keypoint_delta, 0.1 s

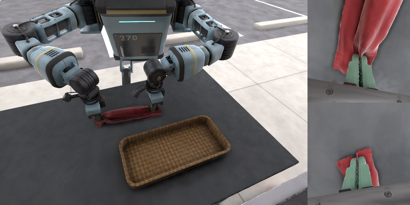R -230 535 421, -2 100 5, -31 -6 95, 3. L 6 535 484, -2 100 4, -31 -4 95, 3. Base. Camera 552, 1 72 69, 100 -2 0

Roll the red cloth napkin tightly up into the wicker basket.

R502486500499500501502501492 L502486500502501494499501503
